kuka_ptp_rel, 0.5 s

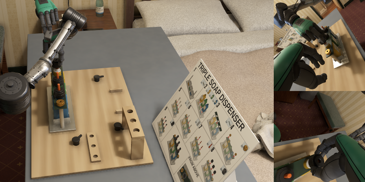R joints 100 5 -64 64 110 -96 -67, 494 96 175, 4 4 -100, -65 76 0, 28, tips 16 24 124, 23 66 125, 6 67 125, -10 43 56, -22 42 51. L joints 122 83 -95 101 140 -73 -64, 472 281 202, 13 -27 -96, -16 94 -28, 20, tips 15 -29 125, 24 -64 125, 6 -64 126, -10 -40 66, -21 -39 59. Torso joints 171. Base. Camera 483 -1174 902, 20 80 -56, 98 -22 4

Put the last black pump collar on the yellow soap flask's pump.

R: PTP_REL {A1 -0.38, A2 0.14, A3 -0.10, A4 0.25, A5 -0.19, A6 0.23, A7 -0.12}
R: GRIP(12.6)
R: SET_thumb({thumb_x -1.0, thumb_y -0.1, thumb_z 0.0})
L: GRIP(20.1)
